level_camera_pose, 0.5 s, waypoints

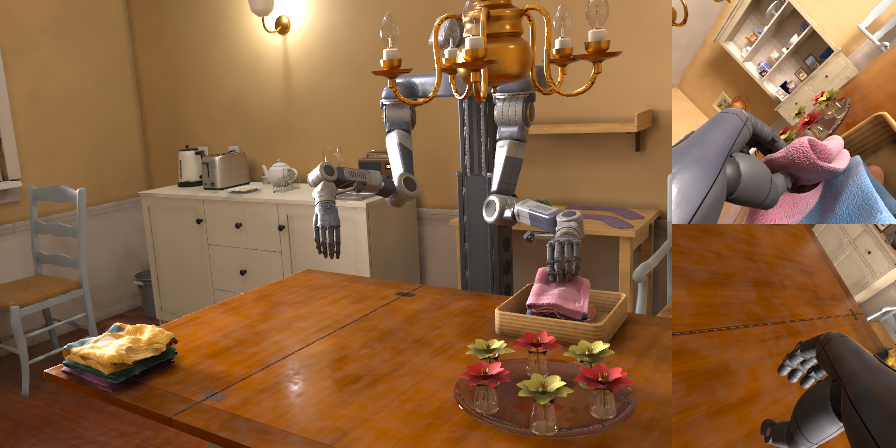R -37 460 1911, 0 100 0, 5 0 -100, 50, tips 15 14 124, 21 79 125, 4 80 125, -13 80 122, -28 82 110. L 498 487 1580, -21 75 -62, 38 65 66, 1, tips 12 -43 122, 23 -57 126, 5 -61 127, -13 -51 121, -28 -52 110. Base. Camera 1362, -1 19 98, 100 7 0
R491615728500600500505500400050t500500500i500500500m500500500r500500500l500500500 L624622645479575438538565566001t500500500i500500500m500500500r500500500l500500500 B500500500

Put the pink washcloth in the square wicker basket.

R491615728500600499505499400050 L628624650481578440539562568000t510461476i497526487m500518491r501505497
